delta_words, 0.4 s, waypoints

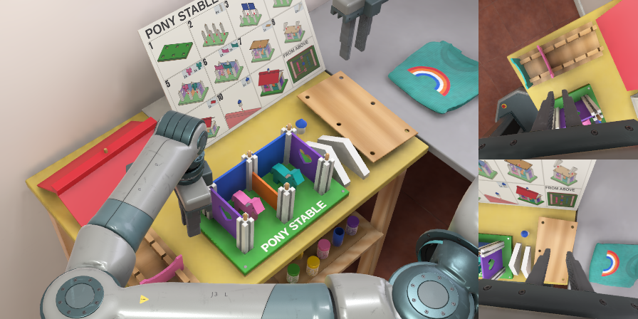R 255 995 1132, 0 100 0, 79 0 61, 37. L -96 1048 691, 0 100 0, -40 0 92, 19. Base. Camera 1908, 0 78 63, 100 0 0

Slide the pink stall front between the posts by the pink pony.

R right 0 open 1 L left 40 down 37 near 37 ccw 15 B500500500
